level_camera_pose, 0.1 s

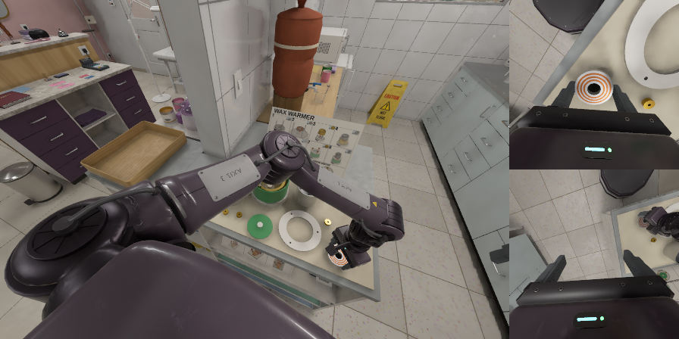R 514 356 63, 0 100 0, -83 0 55, 110. L 294 654 182, 0 100 0, -25 0 97, 70. Base. Head 34 48. Camera 692, 0 74 67, 100 0 0
R629589266500600500417500555110 L574664295500600500475500597070 B500500500 E500500

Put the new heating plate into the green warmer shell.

L570656300500600500478500598065
